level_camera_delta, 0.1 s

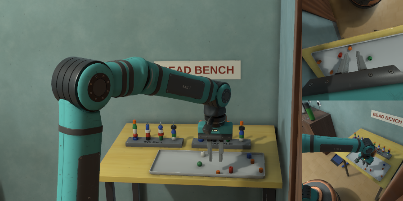R 179 694 1513, 0 100 0, -98 0 18, 22. Camera 757, -2 30 95, 100 5 0

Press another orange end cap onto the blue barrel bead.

R506515493500500499500
